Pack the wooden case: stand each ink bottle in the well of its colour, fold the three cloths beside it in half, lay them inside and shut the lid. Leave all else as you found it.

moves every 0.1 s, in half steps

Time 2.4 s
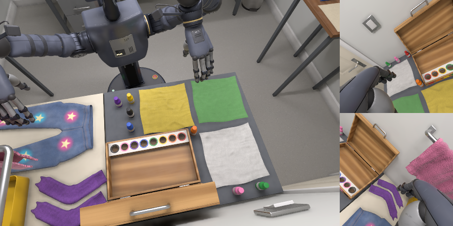C566 R390624312500600500537500407096t515488623i521606624m504606625r487607622l472604602e336629374 L515633353500600500463500593096t515512623i521394624m504394625r487393622l472396602e538630435

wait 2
Ri501500500r500489501l500498501
Ri502500500m501500500r500458494l502476507
Ri502500500m502500500r502437467l506446496
Rm502500500r503449447l507439468
Rr502477457l505461455
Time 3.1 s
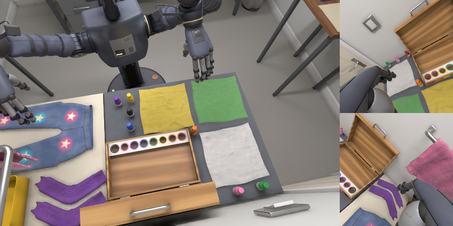C566 R390624312500600500537500407096t515488623i523605624m506606625r489543591l477550598e336629374 L515633353500600500463500593096t515512623i521394624m504394625r487393622l472396602e538630435

Rl501489465
Rr500500496l500500486
Rr500500498l501500497
Rr500500498l501500498
R496498502r500500498
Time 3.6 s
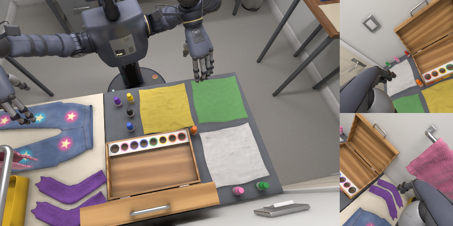C566 R390624312500600500537500407096t515488623i523606624m506606625r490540569l479538562e336629374 L515633353500600500463500593096t515512623i521394624m504394625r487393622l472396602e538630435

R491496505498502500500r500500498l500500498
R483494506498504502500r500500498
R477492509498506502500l500500499e488494517
R471492511498508502500l500501499e483492522
R466490514496508502500r500501499e481494524
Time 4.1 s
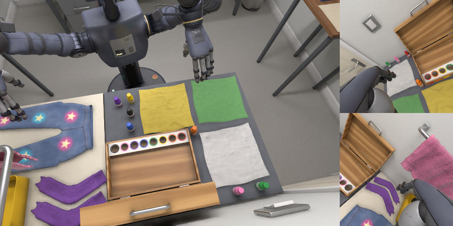C566 R384622315499600498532498405096t515488623i523606624m506606625r490539567l479539560e333628378 L516633353500600500463500593096t515512623i521394624m504394625r487393622l472396602e538630435

R460490515496510503500e477496527
R453490519496510503500e474496531
R449490522496512502500e472498535
R445492524496514502500e469502537
R439494525496514502500e467504538
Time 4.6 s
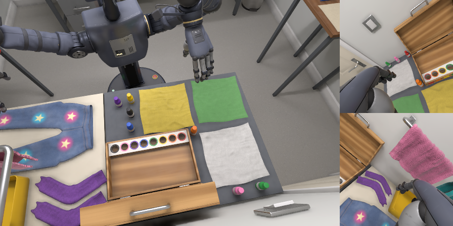C566 R370620320496600494521495402096t515488623i523606624m506606625r490540566l479539560e325627386 L516633353500600500463500593096t515512623i521394624m504394625r487393622l472396602e538630435

R434498528496514500500e463508542
R432502530496514500500e463510544
R432506532498516500500e463514544
R432512532500516498500e463520544
R434518532500514496500e461526544
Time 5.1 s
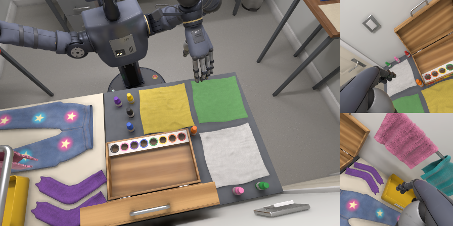C566 R352622328497600492507492401096t515488623i523606624m506606625r490540566l479539560e315631398 L516633353500600500463500593096t515512623i521394624m504394625r487393622l472396602e538630435

R434524532501512494500e461532544
R436530533501512494500e463534542
R442538531503512494500e463540536
R450542528505510493500e466544530
R456548527505506493500e469548526
